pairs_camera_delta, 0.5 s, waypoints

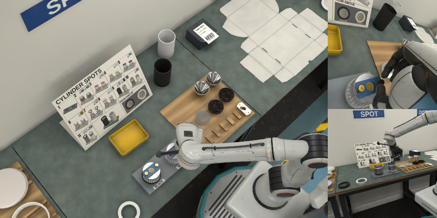R 73 158 1576, -3 45 89, 5 -89 45, 7, tips 25 46 154, 25 87 156, 9 61 105, -14 57 93, -31 56 84. Base. Camera 1566, 4 -45 -89

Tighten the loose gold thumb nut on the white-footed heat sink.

position x=+0 y=-2 z=+0 rotation rx=+1.6 ry=-20.4 rz=-40.0 grip=+1 thumb thumb_x=+0 thumb_y=+1 thumb_z=+0 index index_x=+0 index_y=+0 index_z=+0 middle middle_x=+0 middle_y=+0 middle_z=+0 ring ring_x=+0 ring_y=+0 ring_z=+0 little little_x=+0 little_y=+0 little_z=+0 | base forward=+0 left=+0 turn_left=+0.0
